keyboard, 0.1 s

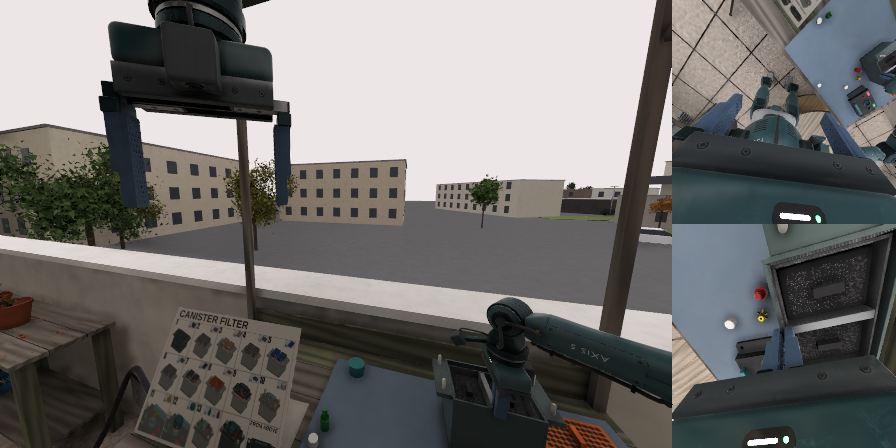R 342 449 412, 0 100 0, 31 0 95, 4. L -113 0 210, 0 100 0, 96 0 29, 110. Base. Camera 607, 0 14 99, 100 0 0

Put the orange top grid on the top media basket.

R> d1 f1 w3 x4
